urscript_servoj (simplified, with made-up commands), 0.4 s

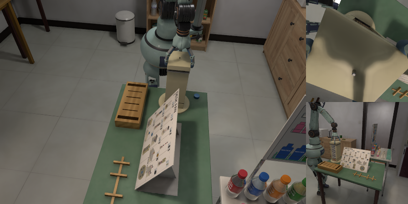R joints 6 3 131 2 43 13, 331 -32 328, -1 1 -100, 94 -34 -1, 133, tips 0 -78 147, 64 37 147, -63 37 146. Torso joints 315. Base. Camera 1279 -392 1041, -68 16 -72, 21 98 3
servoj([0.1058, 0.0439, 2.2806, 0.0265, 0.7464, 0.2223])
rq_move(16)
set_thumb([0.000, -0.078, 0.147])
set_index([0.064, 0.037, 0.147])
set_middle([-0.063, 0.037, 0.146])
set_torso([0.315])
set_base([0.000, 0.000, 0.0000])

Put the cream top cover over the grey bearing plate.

servoj([0.1054, 0.0627, 2.2912, 0.0271, 0.7179, 0.2215])
rq_move(42)
set_thumb([0.000, -0.073, 0.148])
set_index([0.048, 0.032, 0.149])
set_middle([-0.046, 0.030, 0.149])
